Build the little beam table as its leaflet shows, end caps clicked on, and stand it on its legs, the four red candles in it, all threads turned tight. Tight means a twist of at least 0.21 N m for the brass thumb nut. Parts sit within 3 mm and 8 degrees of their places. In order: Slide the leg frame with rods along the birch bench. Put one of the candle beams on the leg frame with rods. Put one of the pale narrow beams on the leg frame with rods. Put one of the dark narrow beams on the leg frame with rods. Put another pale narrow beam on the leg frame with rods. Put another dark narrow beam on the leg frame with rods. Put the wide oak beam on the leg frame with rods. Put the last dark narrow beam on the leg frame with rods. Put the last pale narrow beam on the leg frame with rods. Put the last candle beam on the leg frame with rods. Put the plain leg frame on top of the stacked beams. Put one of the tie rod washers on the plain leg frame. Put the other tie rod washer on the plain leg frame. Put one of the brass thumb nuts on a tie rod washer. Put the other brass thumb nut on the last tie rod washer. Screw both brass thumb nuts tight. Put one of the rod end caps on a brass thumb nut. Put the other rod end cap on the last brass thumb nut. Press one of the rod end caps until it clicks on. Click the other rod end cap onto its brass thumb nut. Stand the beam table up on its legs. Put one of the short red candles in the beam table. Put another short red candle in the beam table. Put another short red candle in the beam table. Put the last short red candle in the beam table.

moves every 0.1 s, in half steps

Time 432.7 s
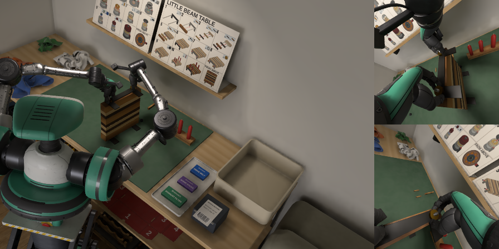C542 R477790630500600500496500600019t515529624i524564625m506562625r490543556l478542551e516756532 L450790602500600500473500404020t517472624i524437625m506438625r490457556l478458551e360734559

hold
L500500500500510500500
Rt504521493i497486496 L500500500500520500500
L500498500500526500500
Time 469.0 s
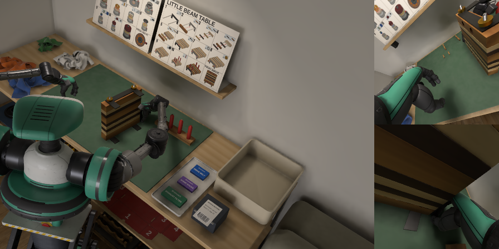C542 R490849638490599494446500584006t515538624i524557625m506561625r490540562l479539557e509790540 L401803616500600500451500413040t515480624i524426626m506426625r490460566l478461559e315752551

R501498498t501510497r500500497
R501496498r500500497l500500498
R502488501
R501480503r500501497l500500498
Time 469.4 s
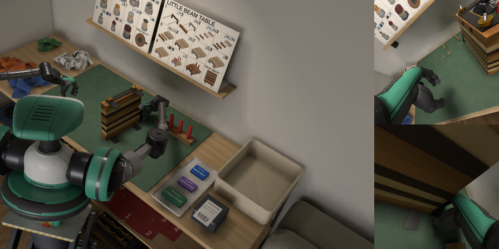C542 R490849638490599494446500584006t516537624i524557625m507560625r490540559l479539554e510790540 L401803616500600500451500413040t515480624i524426626m506426625r490460566l478461559e315752551

R502470504
R504466505
R506466506m499494498r499501499l500501499
R504476505
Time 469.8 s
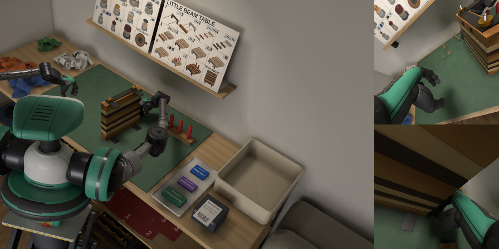C542 R491843639490599494446500584006t516537624i524557625m506560625r490541557l479540552e509787540 L401803616500600500451500413040t515480624i524426626m506426625r490460566l478461559e315752551

R502486504
Rr500502499l500501499
R500498500
hold
hold
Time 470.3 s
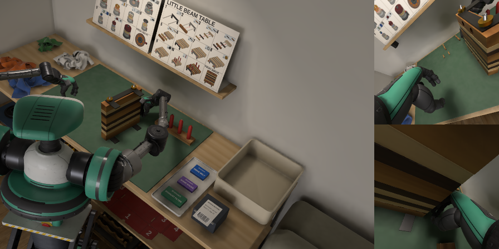C542 R491841639490599494446500584006t516537624i524557625m506560625r490543556l478541551e509786541 L401803616500600500451500413040t515480624i524426626m506426625r490460566l478461559e315752551

hold
R509506493500502500500
R516508489500504500500
R524496486500510500500
R525474489500514500500 L501498498
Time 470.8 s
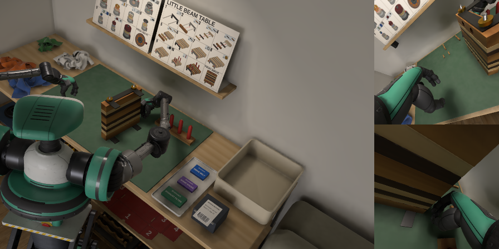C542 R494842638490599494448500586006t516537624i524557625m506560625r490543556l478541551e512787538 L401803616500600500451500413040t515480624i524426626m506426625r490460566l478461559e315752551

R525438494500518500500t499510496l500501500e531464483
R522406499500522500500e526448487
R514380504500524500500e519438488
R509372505498524499500
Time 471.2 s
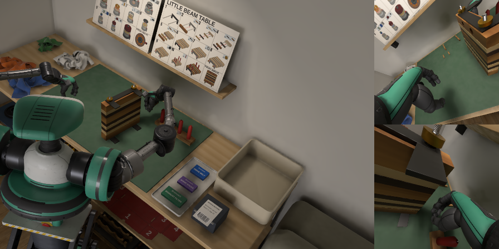C542 R498825637489599496461500592006t515537624i524556625m506560625r490543556l478542551e518778535 L401803616500600500451500413040t515480624i524426626m506426625r490460566l478461559e315752551

R500368504498524499500
R491368504500524500500
R479370499500524500500
R471374494500522500500e485434498
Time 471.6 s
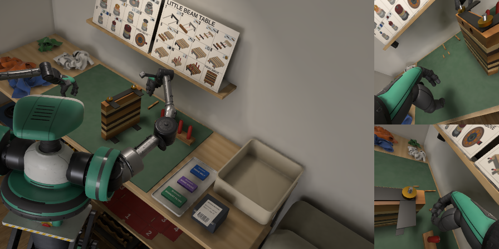C542 R497799638488599497477500597006t515537624i524556625m506560625r490543556l478542551e517767534 L401803616500600500451500413040t515480624i524426626m506426625r490460566l478461559e315752551

R462394489498520499500
R456418481498518499500
R448450474498516499500
R450470470500512500500
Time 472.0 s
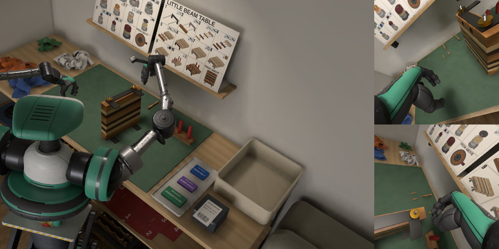C542 R488782635488599498490501600006t515537624i524556625m506560625r490543556l478542551e515757533 L401803616500600500451500413040t515480624i524426626m506426625r490460566l478461559e315752551

R457490475500508500500
R472500481
R486504489500502500500
hold
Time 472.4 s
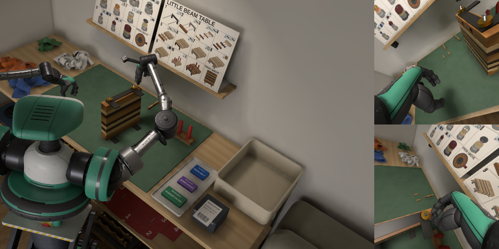C542 R482781631488599499494500600006t515537624i524556625m506560625r490543556l478542551e517755531 L401803616500600500451500413040t515480624i524426626m506426625r490460566l478461559e315752551

hold
hold
R496498500
R489498498
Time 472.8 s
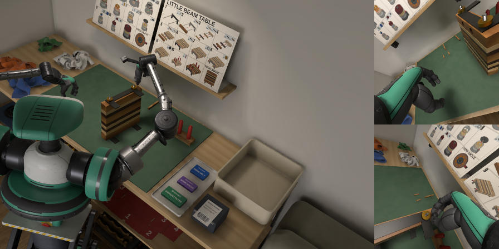C542 R481781631488599499494500600006t515537624i524556625m506560625r490543556l478542551e517755531 L401803616500600500451500413040t515480624i524426626m506426625r490460566l478461559e315752551

R485500498
R482500499
R484502500
R485502498
